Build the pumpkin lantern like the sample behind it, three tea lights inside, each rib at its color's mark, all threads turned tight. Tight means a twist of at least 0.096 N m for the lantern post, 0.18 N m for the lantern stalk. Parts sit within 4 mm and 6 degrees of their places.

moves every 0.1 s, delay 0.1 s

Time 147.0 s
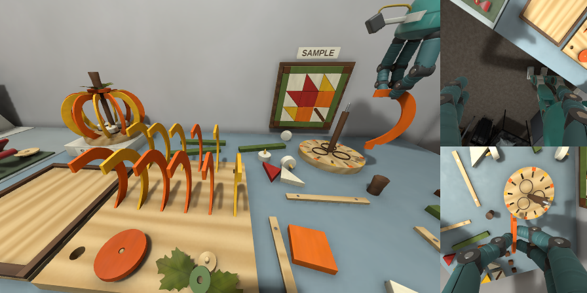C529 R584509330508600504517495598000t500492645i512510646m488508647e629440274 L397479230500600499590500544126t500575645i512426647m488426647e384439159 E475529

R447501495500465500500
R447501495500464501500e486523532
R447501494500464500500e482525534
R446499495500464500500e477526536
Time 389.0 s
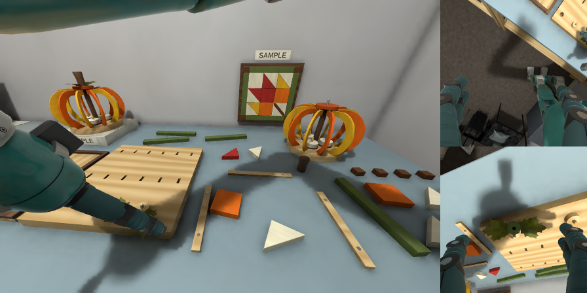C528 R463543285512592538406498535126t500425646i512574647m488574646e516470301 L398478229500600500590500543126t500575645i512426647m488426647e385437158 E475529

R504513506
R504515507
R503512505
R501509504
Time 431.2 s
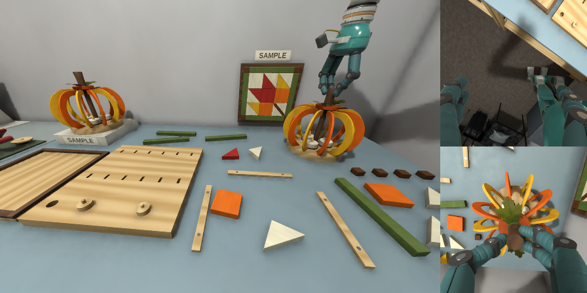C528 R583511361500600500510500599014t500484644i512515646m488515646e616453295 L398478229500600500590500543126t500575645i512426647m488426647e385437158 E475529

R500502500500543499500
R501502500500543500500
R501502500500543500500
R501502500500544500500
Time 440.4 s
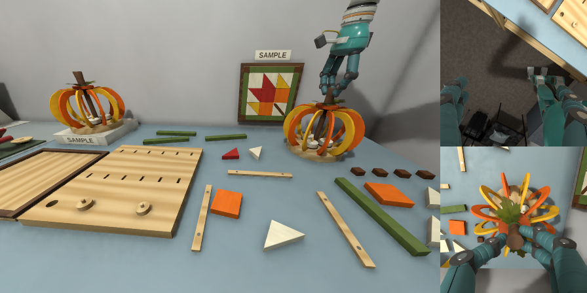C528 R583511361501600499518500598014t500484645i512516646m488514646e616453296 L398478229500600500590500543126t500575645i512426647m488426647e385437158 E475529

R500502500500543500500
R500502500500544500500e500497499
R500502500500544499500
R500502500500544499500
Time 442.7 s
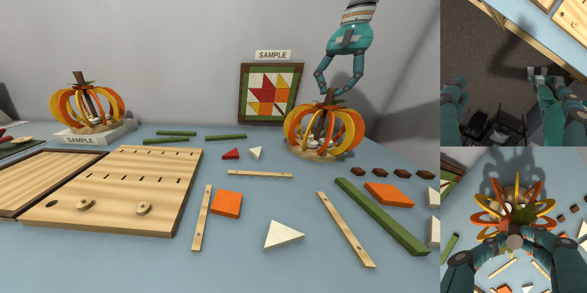C528 R582511362500600500582500443020t500480646i512518646m488517646e616453296 L398478229500600499590500543126t500575645i512426647m488426647e385437158 E475529

R499500500500457500500t500499499
R499500499500457501500
R500501499499457500500t500499500i500501500m500501500
R500500500499456500500m500501500
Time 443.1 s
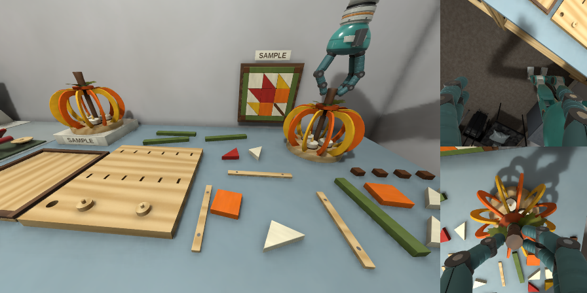C528 R582511361499600500600501504024t500479645i512520646m488520647e616453296 L398478229500600500590500543126t500575645i512426647m488426647e385437158 E475529

R500500499500457500500
R501500499500457500500m500501500e501496498
R501500499500457500500
R500500500500457500500
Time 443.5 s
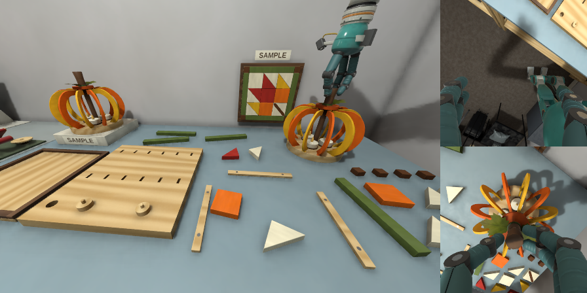C528 R582511361500600499577500564026t500478646i512521646m488521647e616452295 L398478229500600499590500543126t500575645i512426647m488426647e385437158 E475529

R500501500499456500500
R501500500499457500500
R501500500500457500500
R501500500500457500500
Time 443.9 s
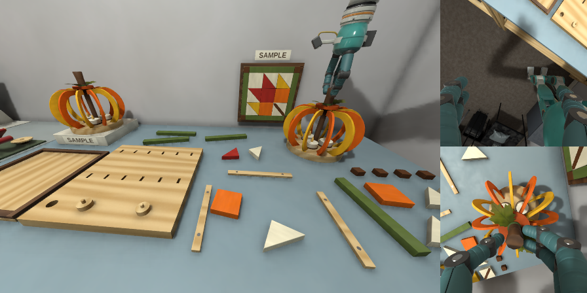C528 R583511361500600499522501597026t500478646i512521646m488521647e616453295 L398478229500600499590500543126t500575645i512426647m488426647e385437158 E475529

R501500500499456500500
R500501500499457500500
R500501500500457500500
R500500500500456500500
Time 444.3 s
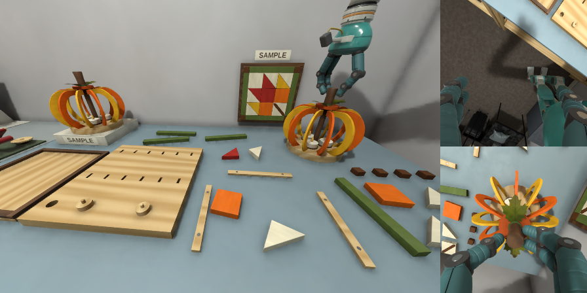C528 R583511361501600499459501591026t500478646i512521646m488521647e616454295 L398478229500600500590500543126t500575645i512426647m488426647e385437158 E475529

R501500500500456500500e500497500
R501500501499456500500
R500499501499457500500
R500500500499457500500
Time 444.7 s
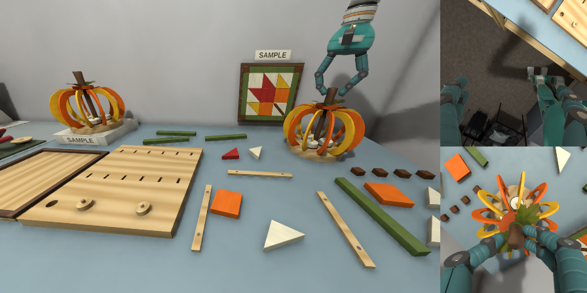C528 R583511361501600500412501547026t500478646i512521646m488521647e616453296 L398478229500600499590500543126t500575645i512426647m488426647e385437158 E475529

R500501500500456500500
R500500501500456501500
R500500501500457500500
R500500501500457500500
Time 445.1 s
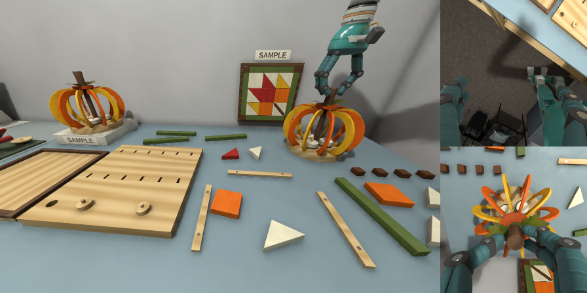C528 R583511362500600500401500484026t500478646i512521646m488521647e617454295 L398478229500600500590500543126t500575645i512426647m488426647e385437158 E475529

R500501500499457500500
R500500500499457500500e499498500
R499500501500457500500
R499499501500456500500
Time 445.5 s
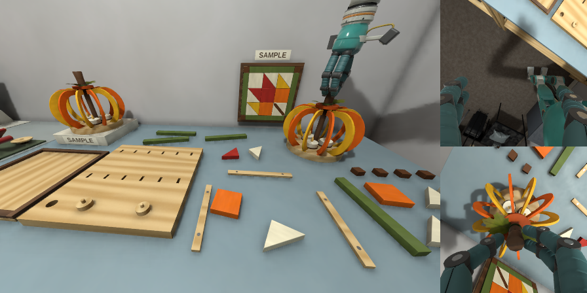C528 R583511362500600500431500427026t500478646i512521646m488521647e616454295 L398478229500600500590500543126t500575645i512426647m488426647e385437157 E475529

R499502500500456500500
R500500500500456500500
R500500500500457500500
R499500500499457500500
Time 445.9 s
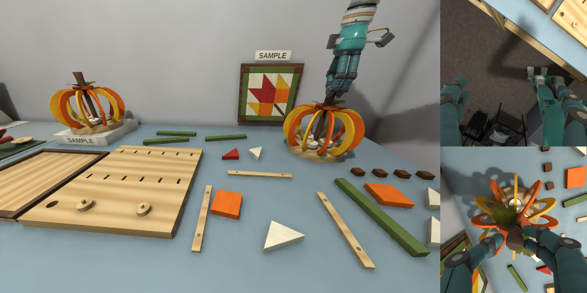C528 R583511362500600501490501401026t500478646i512521646m488521647e617455295 L398478229500600499590500543126t500575645i512426647m488426647e385437158 E475529

R499500500499460500500
R499500500500474500500
R500500500
hold
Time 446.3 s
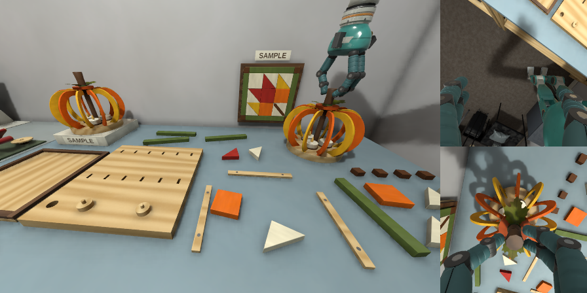C528 R582511362500600500536500407026t500478646i512521646m488521647e616456296 L398478229500600499590500543126t500575645i512426647m488426647e385437158 E475529

hold
Rt500504500i500496500m500496500
Rt500505500m500495500
R499499500t500505500i500496500m500495500
Rt500505500i500496500m500495500
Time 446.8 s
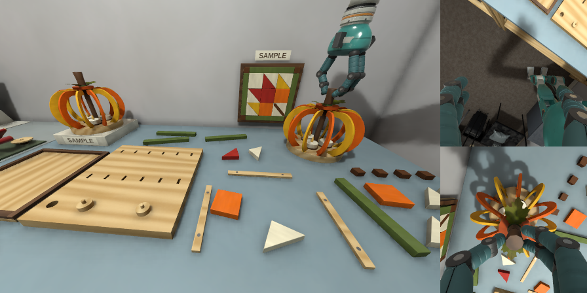C528 R582511362500600501536501407019t500481646i512518646m488518647e616456296 L398478229500600499590500543126t500575645i512426647m488426647e385437158 E475529

R500500500t500500499i500496500m500495500
R500500500500503501500t500502499i500499500m500499499e500496500
R500501500500518500500t500509497i500496498m500495498
R500502500500534500500t500516494i500492496m500491496
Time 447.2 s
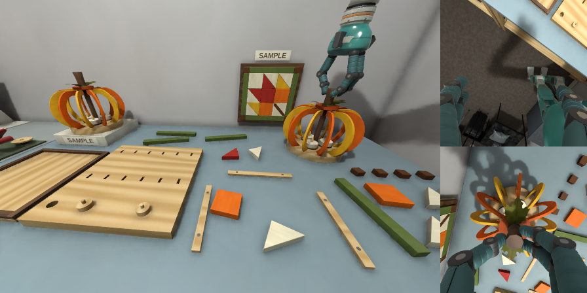C528 R582511362499600500530501405017t500481646i512516647m488516647e616455296 L398478229500600499590500543126t500575645i512426647m488426647e385437158 E475529

R501502500500541500500t500519492i500488495m500487495
R501502500500543500500t500517493
R501502500500544500500m500487495
R501502500500544500500
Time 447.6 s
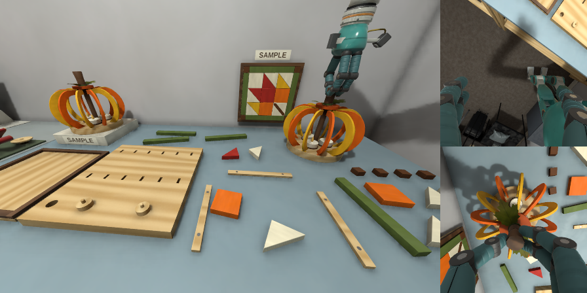C528 R583511362500600501470500405014t500485645i512515646m488516646e616455296 L398478229500600500590500543126t500575645i512426647m488426647e385437158 E475529

R500502500500543500500
R500502500500543500500e499498501
R501502500500543500500
R501502500500543499500
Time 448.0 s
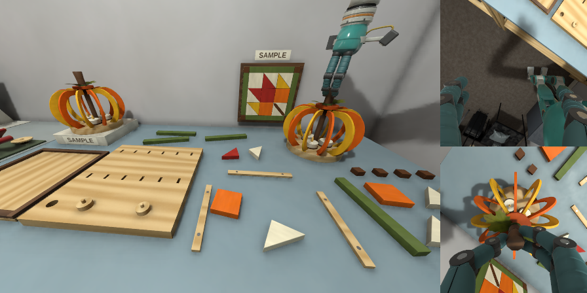C528 R583511362500600501418500442014t500485645i512516646m488515646e616454296 L398478229500600500590500543126t500575645i512426647m488426647e385437158 E475529

R500502500500544499500
R500502500500544500500
R501502500501543500500
R501502500500543500500e500496499
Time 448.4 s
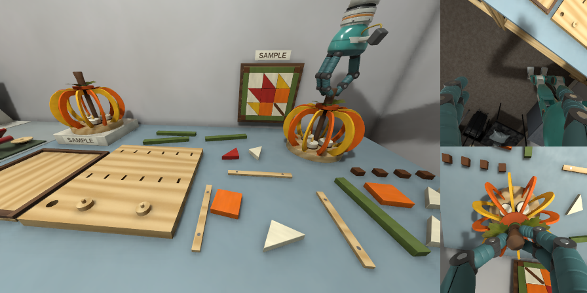C528 R583512362500600500400500504014t500485645i512516646m488515646e617455296 L398478229500600499590500543126t500575645i512426647m488426647e385437158 E475529

R501502500500543500500
R501502500500544499500
R501502500500544499500
R501502500500543500500
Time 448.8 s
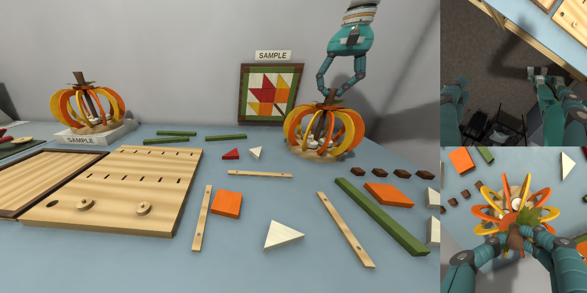C528 R583512361501600500423501564014t500485645i512516646m488515646e616454296 L398478229500600500590500543126t500575645i512426647m488426647e385437158 E475529

R501502500500544500500
R501502500500544500500
R501502500500544499500
R501502500500544499500
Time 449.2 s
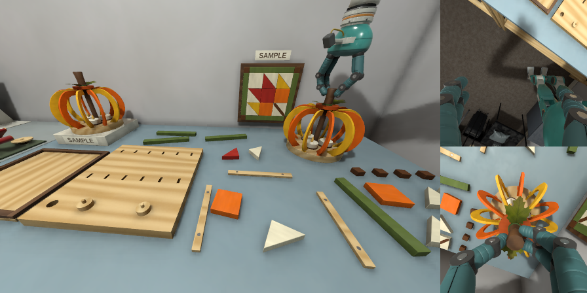C528 R583512361500600499478501597014t500485645i512516646m488515646e616454296 L398478229500600499590500543126t500575645i512426647m488426647e385437158 E475529

R501502501500543499500e499497500
R501502500500543500500
R501502500501544500500
R501502500500544499500
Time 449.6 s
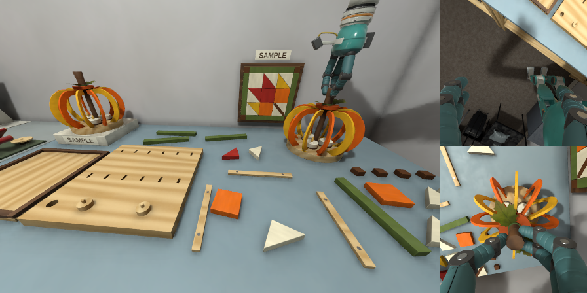C528 R582512361500600499541501591014t500485645i512515646m488515646e616453295 L398478229500600499590500543126t500575645i512426647m488426647e385437158 E475529

R501502500500544499500
R501502501500544500500
R501502500500544500500
R501502500500543500500
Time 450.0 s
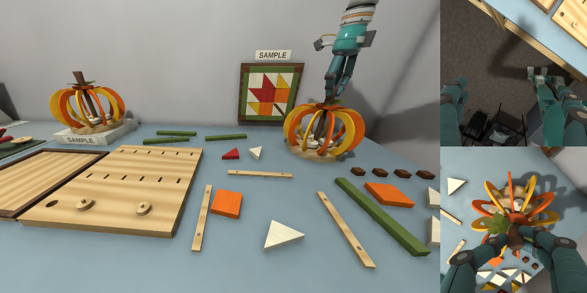C528 R582512361499600499588501547014t500485645i512515646m488515646e616453296 L398478229500600499590500543126t500575645i512426647m488426647e385437158 E475529

R501502500500543499500e500495498
R501502500500544499500
R501502500500543500500
R501502500500543500500
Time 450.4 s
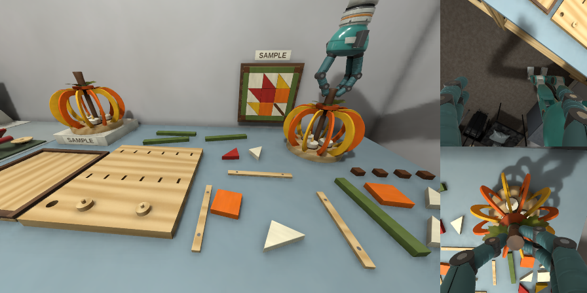C528 R582512362500600500599500484014t500485645i512515646m488515646e616452296 L398478229500600500590500543126t500575645i512426647m488426647e385437158 E475529

R501502500500544500500
R501502500500541500500
R501502500500526500500
hold
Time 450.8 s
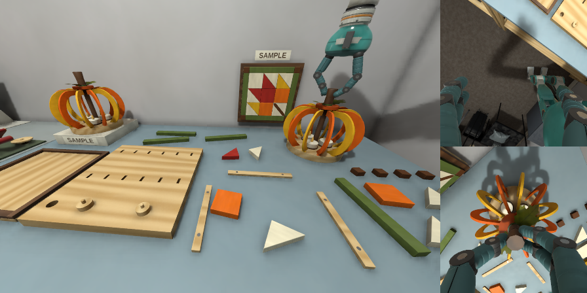C528 R582512362499600500572501431014t500485645i512515646m488515646e616452296 L398478229500600499590500543126t500575645i512426647m488426647e385437158 E475529

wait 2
R501501499t500508497i500494498m500493498
R501500499t500499500i500499500m500499500
R501499499t500499500i500502500m500502500
R501499499500497500500t500498500i500503500m500503500
R500499499500482500500t500498500i500504500m500504500
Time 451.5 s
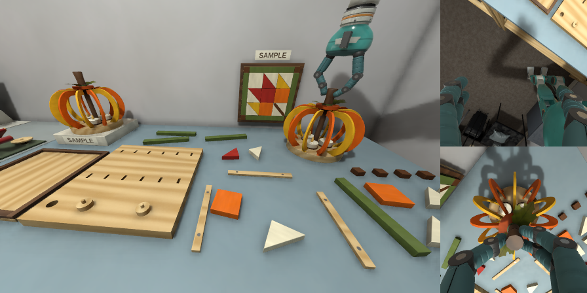C528 R582512362499600500570501429018t500482646i512517646m488517646e616452295 L398478229500600499590500543126t500575645i512426647m488426647e385437158 E475529

R500499499500466500500
R500500499500459500500t500499499i500501500
R500500499499458500500
R499500500499458500500
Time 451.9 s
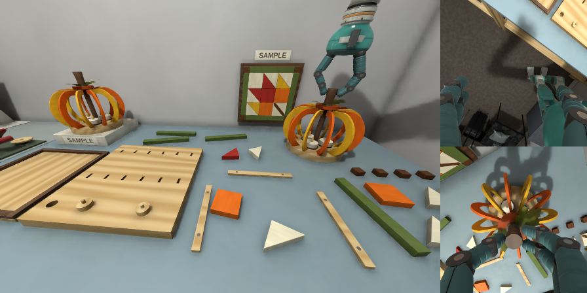C528 R582511361499600500595501470023t500480645i512519646m488520646e616453295 L398478229500600500590500543126t500575645i512426647m488426647e385437158 E475529

R500501500500457500500e499498501
R500501499500457500500t500499500
R500499499500458500500i500501500m500501500
R500500500500458500500
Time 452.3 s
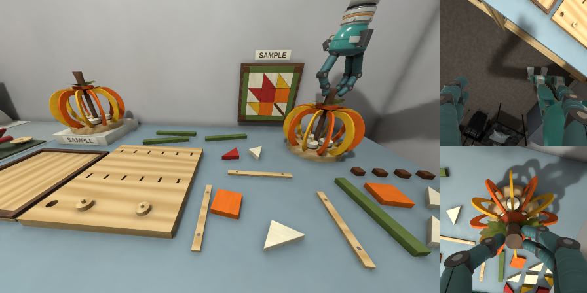C528 R582511361500600499594500533023t500479645i512519646m488520646e616452295 L398478229500600499590500543126t500575645i512426647m488426647e385437158 E475529

R501501500500458500500
R501500500500458500500t500499501i500501501
R501500499499458500500
R500500499499457500500
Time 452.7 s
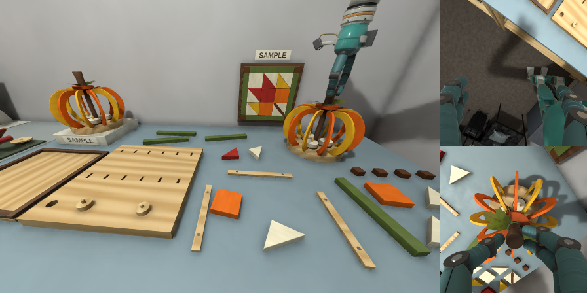C528 R582511361500600500557500582025t500478645i512521646m488521647e616453295 L398478229500600500590500543126t500575645i512426647m488426647e385437158 E475529

R500500500500457500500
R501500500500458500500e500498500
R501500500499458500500
R501500500499458500500
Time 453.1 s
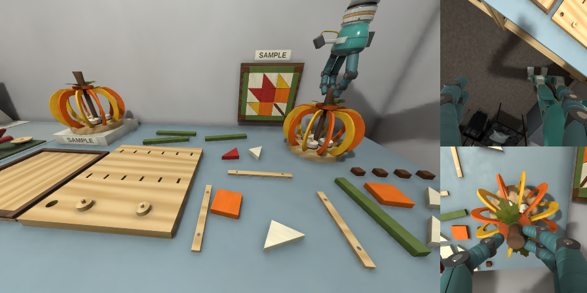C528 R583511361501600500496500600026t500478646i512521647m488521647e616453295 L398478229500600499590500543126t500575645i512426647m488426647e385437158 E475529

R501501500500457500500
R501500500500458500500
R500500500499458500500
R500500501499457500500
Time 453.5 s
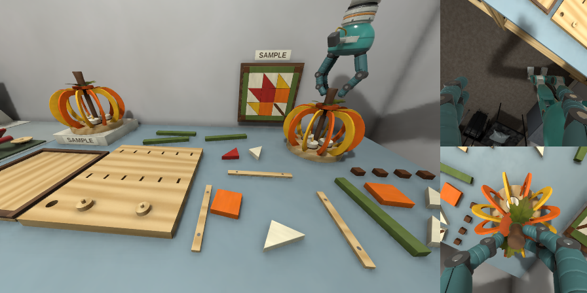C528 R583511361501600500438501578026t500478646i512521647m488521647e617454295 L398478229500600499590500543126t500575645i512426647m488426647e385437158 E475529

R500501501500457500500e500499500
R500500501500458501500
R501499500500458501500
R501500500500458500500
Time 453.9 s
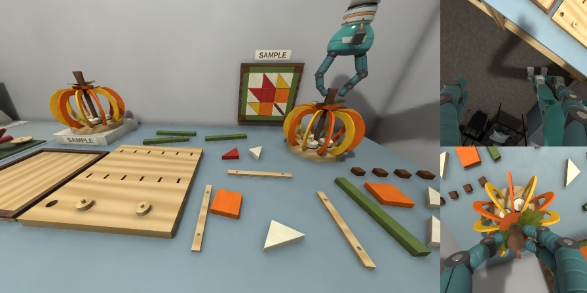C528 R583511361500600500403500525026t500478646i512521647m488521647e617454295 L398478229500600499590500543126t500575645i512426647m488426647e385437158 E475529

R500501501500457500500
R499501501499457500500
R500500501500458500500e499498501
R500500501500458500500
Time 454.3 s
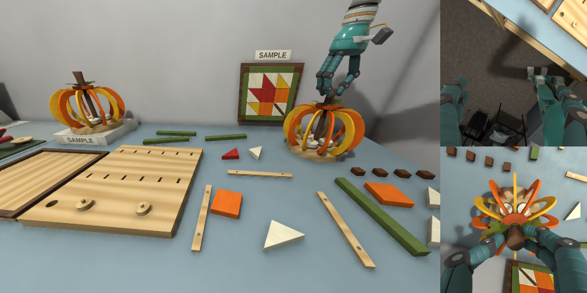C528 R583511361500600500407500463026t500478646i512521647m488521647e617454295 L398478229500600499590500543126t500575645i512426647m488426647e385437158 E475529

R500499500500457500500
R499500500500458500500
R499500500500458500500
R499501500500457500500
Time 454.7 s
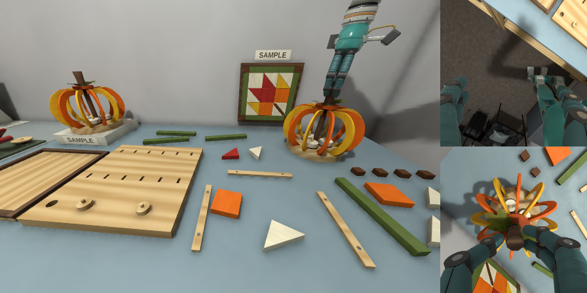C528 R583511362500600501447500415026t500478646i512521647m488521647e617455295 L398478229500600499590500543126t500575645i512426647m488426647e385437158 E475529

R500500500500460500500
R500500500500475500500
hold
hold
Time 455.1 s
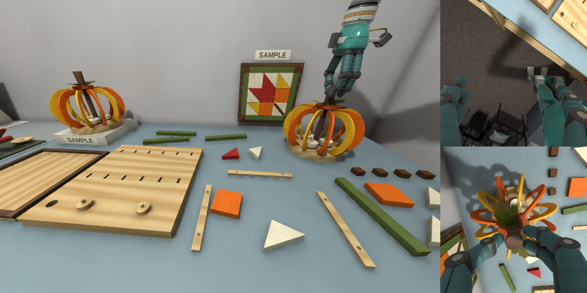C528 R583511361499600501491501400026t500478646i512521647m488521647e617455295 L398478229500600499590500543126t500575645i512426647m488426647e385437158 E475529

hold
R498500501
R497499502
hold
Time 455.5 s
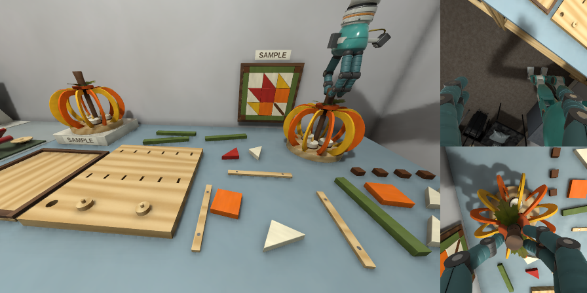C528 R582511362499600501491501400026t500478646i512521647m488521647e616455296 L398478229500600499590500543126t500575645i512426647m488426647e385437158 E475529

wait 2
Rt500506500i500494500m500495500
R500500500499500500500
Rt500506500i500494500m500495500
Rt500501499i500499499m500495500
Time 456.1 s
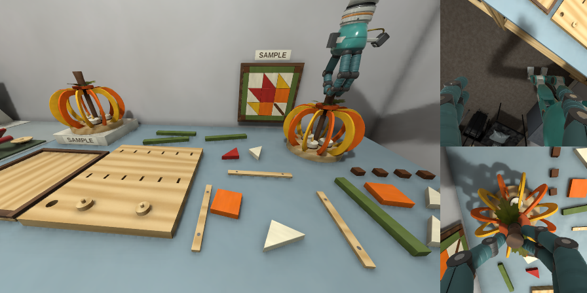C528 R582511362499600500491500400019t500482646i512518647m488517647e616455296 L398478229500600499590500543126t500575645i512426647m488426647e385437158 E475529

Rt500500499m500495500
Rm500495500
Rt500513496i500489497m500493497
R500500500t500523491i500482494m500487494
Rt500524489i500481493m500485493
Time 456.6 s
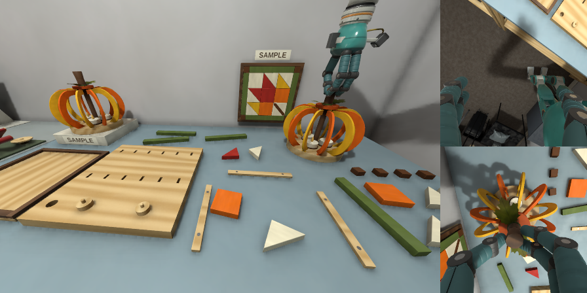C528 R582511362499600500491500400015t500483645i512517647m488514647e616455296 L398478229500600499590500543126t500575645i512426647m488426647e385437158 E475529

Rm500485493
Ri500481492
Rm500485493
R500500500500509500500
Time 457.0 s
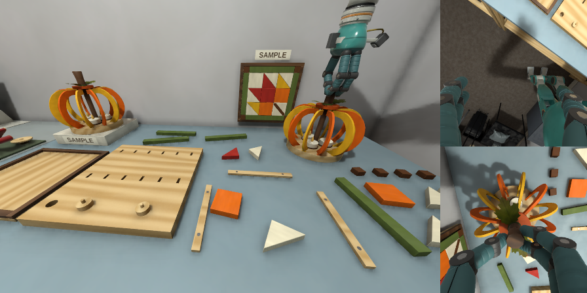C528 R582511362499600500491500400013t500484645i512517647m488513646e616455296 L398478229500600499590500543126t500575645i512426647m488426647e385437158 E475529

R500501500501525500500e500497500
R501501500501536500500
R501502500500540500500
R501503500500540500500
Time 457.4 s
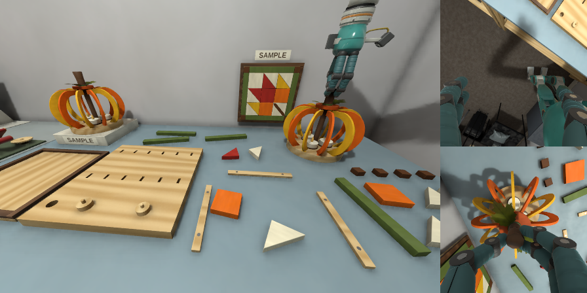C528 R582511362499600501453500412013t500484645i512516646m488513646e616455296 L398478229500600500590500543126t500575645i512426647m488426647e385437158 E475529

R501502500500540500500t500523489i500480492m500484493
R501502500500541500500t500526487i500478491m500482492
R501502500500540500500t500528484i500476489m500480490
R501502499500540499500t500530483i500474488m500479489e500496499
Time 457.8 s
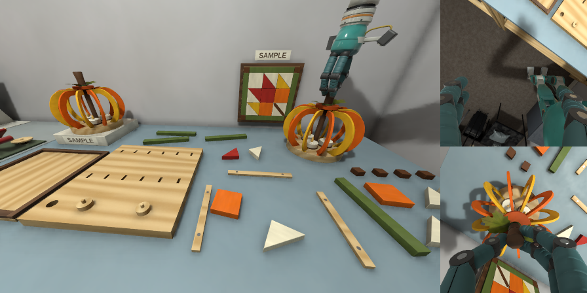C528 R583512362500600501411500454013t500485645i512516646m488513646e616455296 L398478229500600499590500543126t500575645i512426647m488426647e385437158 E475529

R500503499500541499500
R500503499500540500500t500529484i500475489
R500504499500540500500
R500504499500540500500
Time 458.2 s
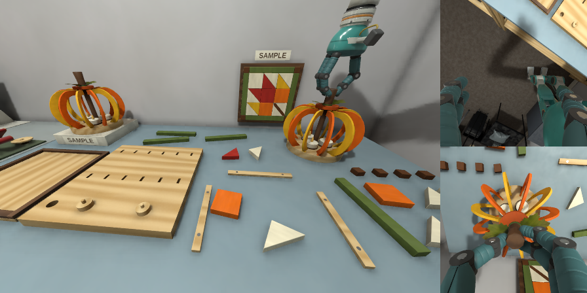C528 R583512362500600500401500513012t500485645i512516646m488512646e616454296 L398478229500600499590500543126t500575645i512426647m488426647e385437158 E475529

R500505499500540500500
R500505499500540500500
R500506499500540499500
R500506500500531499500
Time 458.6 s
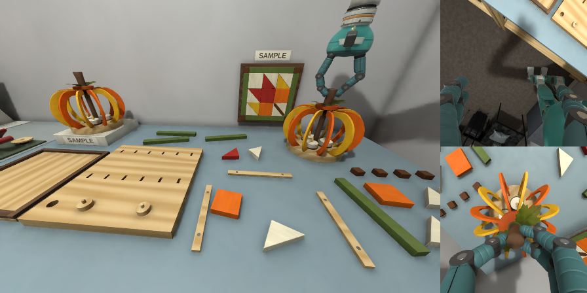C528 R583512362500600501426500567012t500485645i512516646m488512645e617454296 L398478229500600499590500543126t500575645i512426647m488426647e385437158 E475529

R500506500500515500500
hold
hold
R500506500499518499500e499498500
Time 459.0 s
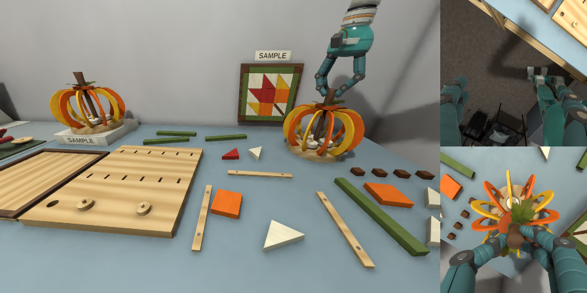C528 R583512362500600501441499581012t500485645i512516646m488512645e617454295 L398478229500600499590500543126t500575645i512426647m488426647e385437158 E475529

R500506500499537499500
R499506500500544500500
R499506499500541500500
R500506500500526500500
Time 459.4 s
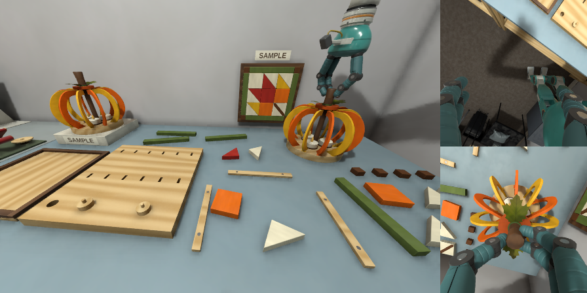C528 R583512361500600500488500599012t500485645i512516646m488513645e617453295 L398478229500600499590500543126t500575645i512426647m488426647e385437158 E475529

hold
hold
hold
R500506500499519500500
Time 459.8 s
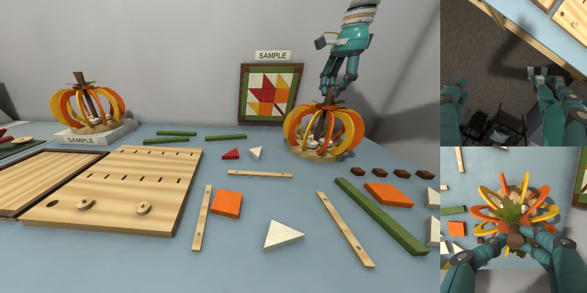C528 R583512361500600500504500600012t500485645i512516646m488513645e617453295 L398478229500600500590500543126t500575645i512426647m488426647e385437158 E475529

R499506500499537500500
R499506500500544499500
R500506500500542499500
R500506500499527500500
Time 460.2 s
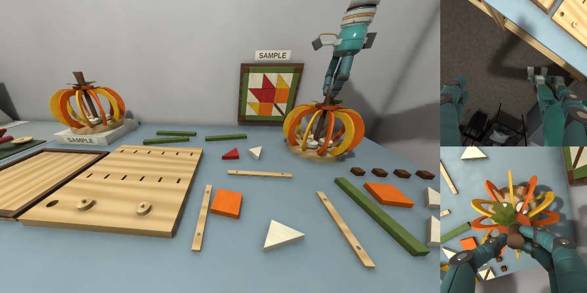C528 R583512361501600500552500586012t500485644i512516646m488512645e617454295 L398478229500600500590500543126t500575645i512426647m488426647e385437158 E475529

hold
hold
hold
R500506501500519499500e499498500
